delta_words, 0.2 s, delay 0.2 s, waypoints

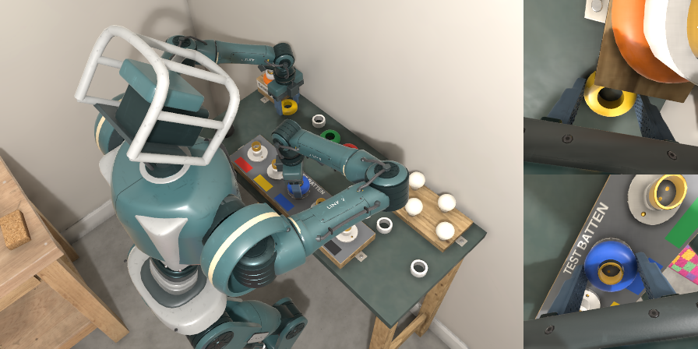R -22 1128 775, 8 100 -1, -9 0 -100, 61. L -44 1182 1123, 0 100 0, 77 0 64, 61. Base. Camera 1195, -9 81 58, 99 11 0

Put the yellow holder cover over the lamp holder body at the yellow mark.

R down 9 ccw 1 close 6 L up 1 tipaway 0 close 6 B500500500
